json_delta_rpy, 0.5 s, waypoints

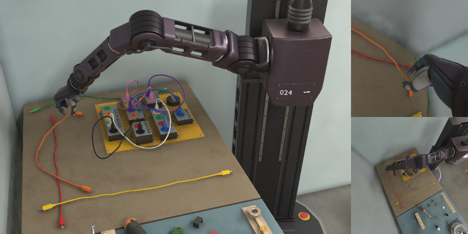R 26 -716 56, -17 4 -99, -29 -96 2, 9, tips 12 24 105, 13 55 105, 6 37 62, -8 34 56, -18 33 50. Base. Camera 1250 -377 829, -84 1 -55, 2 100 -1

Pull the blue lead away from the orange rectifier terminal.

{"arm": {"position": {"x": -0.2, "y": -0.1, "z": 22.9}, "rotation": {"roll": 0.1, "pitch": 0.0, "yaw": 0.0}, "grip": 0.12, "thumb": {"thumb_x": 0.0, "thumb_y": 0.1, "thumb_z": 0.0}, "index": {"index_x": -0.3, "index_y": 0.7, "index_z": 0.0}, "middle": {"middle_x": -0.1, "middle_y": -0.2, "middle_z": 0.0}, "ring": {"ring_x": 0.0, "ring_y": -0.2, "ring_z": -0.6}, "little": {"little_x": 0.4, "little_y": -0.1, "little_z": -0.3}}, "base": {"forward": 0.2, "left": 0.0, "turn_left": 0.0}}
